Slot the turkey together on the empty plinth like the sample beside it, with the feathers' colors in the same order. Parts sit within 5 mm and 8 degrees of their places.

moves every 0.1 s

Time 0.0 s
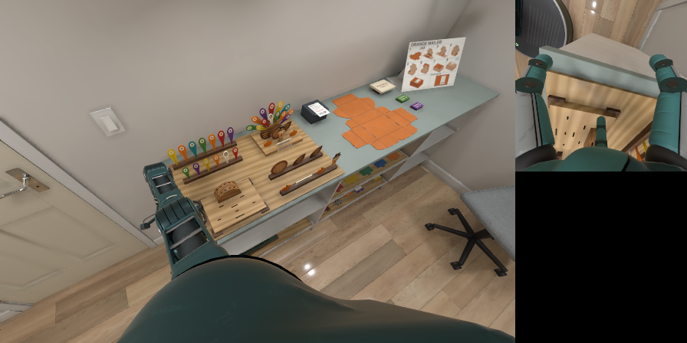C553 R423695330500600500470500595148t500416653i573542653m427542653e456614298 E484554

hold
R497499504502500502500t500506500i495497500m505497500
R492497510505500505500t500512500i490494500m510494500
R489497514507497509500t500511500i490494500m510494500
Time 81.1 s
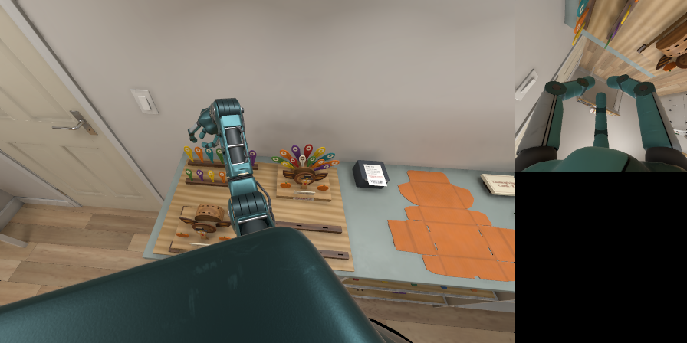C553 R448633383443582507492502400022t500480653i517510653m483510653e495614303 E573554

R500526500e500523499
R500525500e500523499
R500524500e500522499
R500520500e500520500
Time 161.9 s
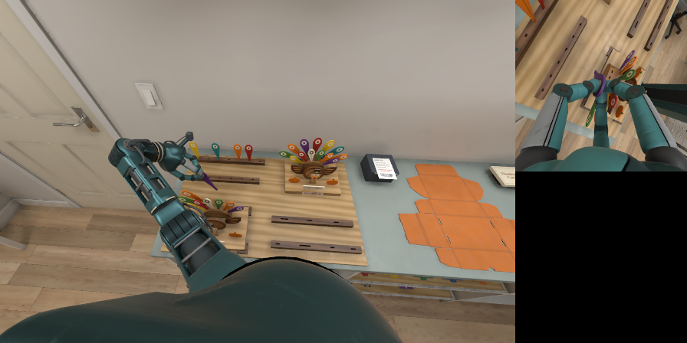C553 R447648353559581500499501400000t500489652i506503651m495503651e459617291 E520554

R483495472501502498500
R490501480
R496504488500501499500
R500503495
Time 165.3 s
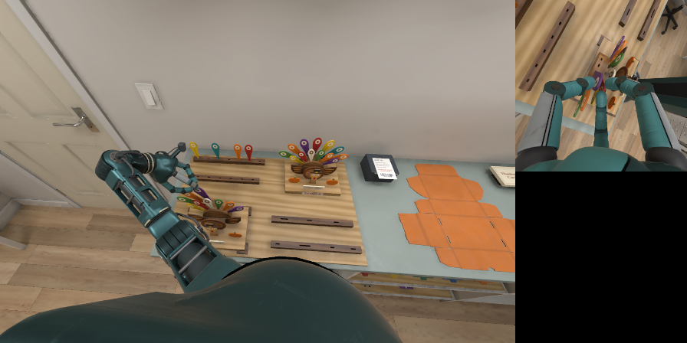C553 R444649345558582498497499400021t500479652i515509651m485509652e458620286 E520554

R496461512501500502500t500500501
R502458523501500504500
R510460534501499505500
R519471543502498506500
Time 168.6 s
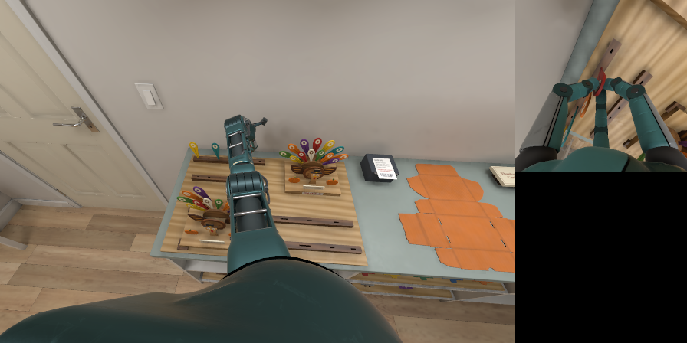C553 R488669406510598516496516401006t500486653i508505653m491505653e493609315 E520554

R500492500t500511496i491495494m508495495
R500487500t500523488i477487482m522487483
R500485499t500533478i467481467m533481469
R500481500t500535475i465480464m534480467
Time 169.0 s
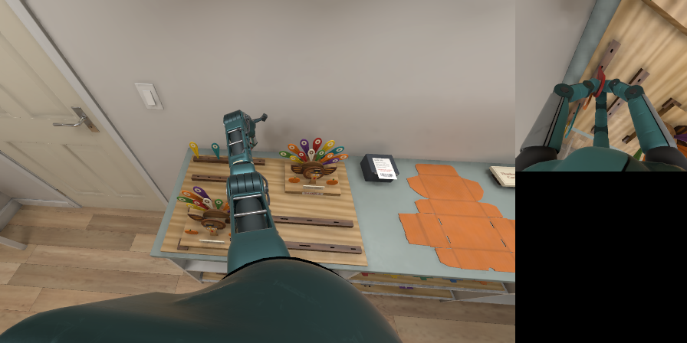C553 R488664407510598516496517401000t500489653i505503651m494504650e493609315 E520554

R500476501500501500500t500534475
R499471501i466480466
R496464499i466480465
R493456497500500499500
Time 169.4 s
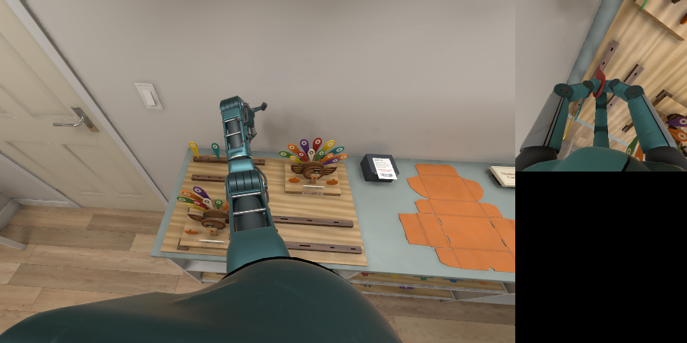C553 R487649406511598516496517402000t500489653i505503651m494503650e492608316 E520554

R486448490500499499500
R479446482500499498500
R473452472t500534476
R470460463500499499500
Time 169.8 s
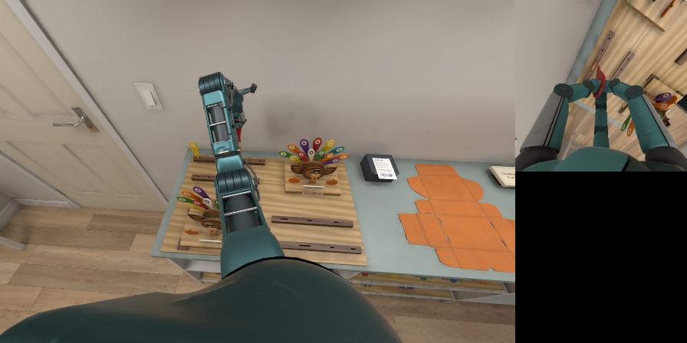C553 R477627397512598518497518402000t500489653i505503651m494503650e487607315 E520554

R469471454
R469480449
R471491444498501501500
R474501442496501501500
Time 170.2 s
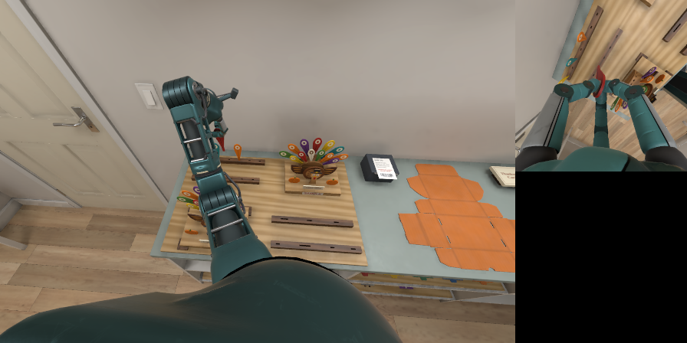C553 R465620374511598517497518402000t500489653i505503651m494503650e478614307 E520554

R479513442495501502500
R484523444494501502500
R490532451492500501500
R495537460492500501500
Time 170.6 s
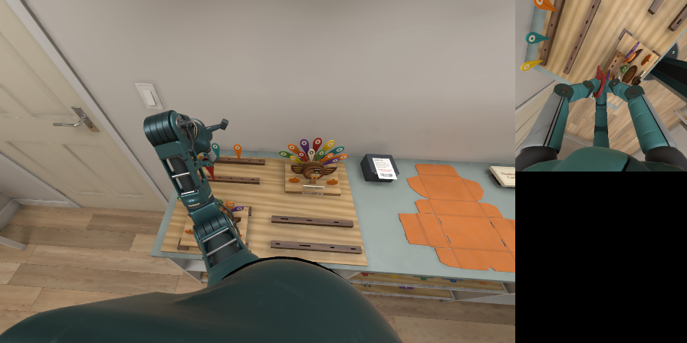C553 R459630351509599509497509400000t500489653i505503651m494503650e475625295 E520554

R498537472494501500500
R500533482495501500500
R501525490
R501518495498500500500
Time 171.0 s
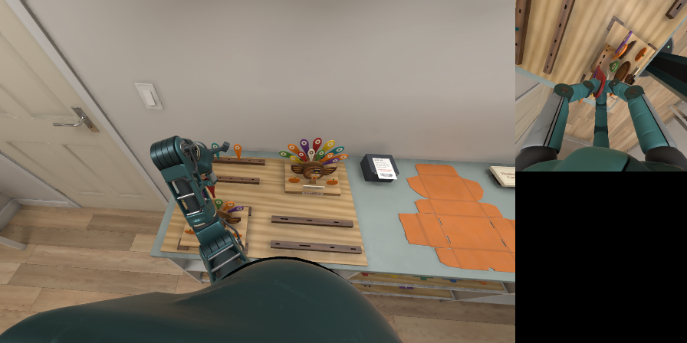C553 R459642344509600503496504400000t500489653i505503651m494503650e478633286 E520554

R500509498
R500503499
hold
hold
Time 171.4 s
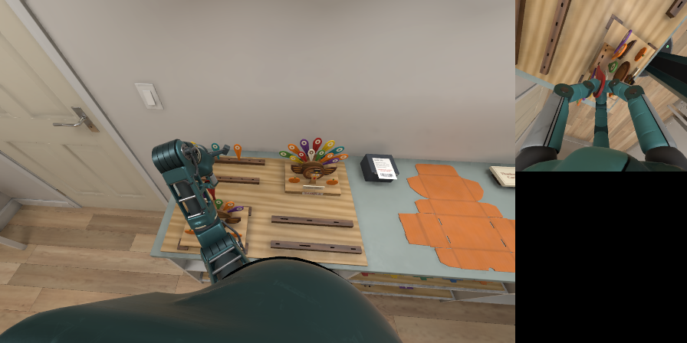C553 R459645343509600502496503400000t500489653i505503651m494503650e479634284 E520554

R502503500
R504507500
R504509500
R501508500t500533476i465480464
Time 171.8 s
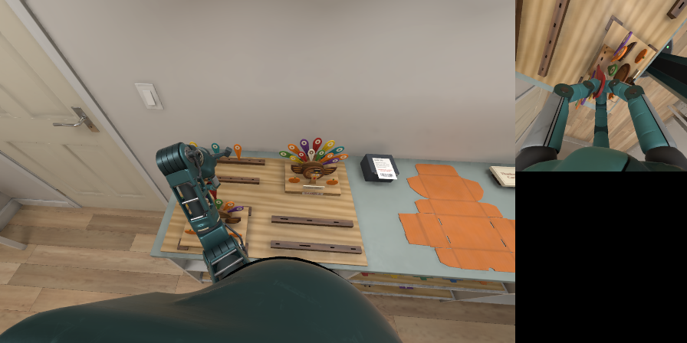C553 R460648343509600502496503400000t500489653i505503651m494503650e481635283 E520554

R500506500
R500505500
R500504500
hold
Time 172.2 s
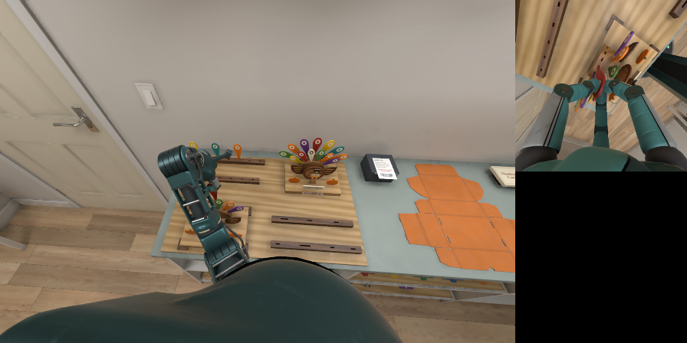C553 R460650343509600502496503400000t500489653i505503651m494503650e481636282 E520554

hold
hold
R500506501499501500500
R499512502
R499513501
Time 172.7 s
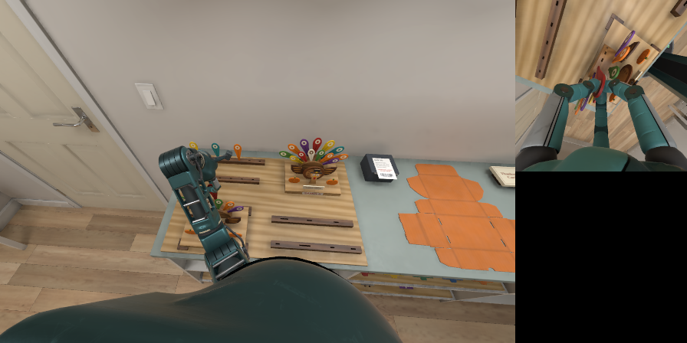C553 R460652343509600501495502400000t500489653i505503651m494503650e482636282 E520554

R500511500499500499500
R500507500t500533477i466480465
R500503500500500500500
hold
